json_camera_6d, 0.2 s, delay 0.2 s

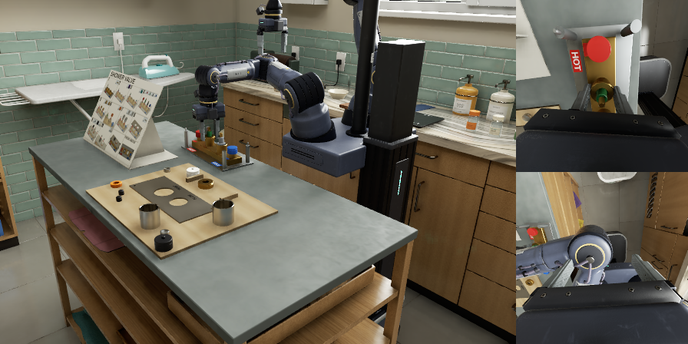R 57 -482 1730, -1 92 38, 76 -24 60, 110. L -180 -132 1616, -1 92 39, 89 -17 43, 42. Base. Camera 563, 1 -92 -38
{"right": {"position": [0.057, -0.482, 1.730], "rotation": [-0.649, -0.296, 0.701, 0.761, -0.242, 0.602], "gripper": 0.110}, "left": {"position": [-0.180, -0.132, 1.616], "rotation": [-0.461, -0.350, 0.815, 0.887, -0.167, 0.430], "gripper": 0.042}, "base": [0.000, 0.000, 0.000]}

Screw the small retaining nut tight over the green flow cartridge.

{"right": {"position": [0.057, -0.482, 1.731], "rotation": [-0.649, -0.296, 0.701, 0.761, -0.241, 0.602], "gripper": 0.110}, "left": {"position": [-0.179, -0.132, 1.617], "rotation": [0.365, -0.358, 0.859, 0.931, 0.157, -0.330], "gripper": 0.030}, "base": [0.000, 0.000, 0.000]}
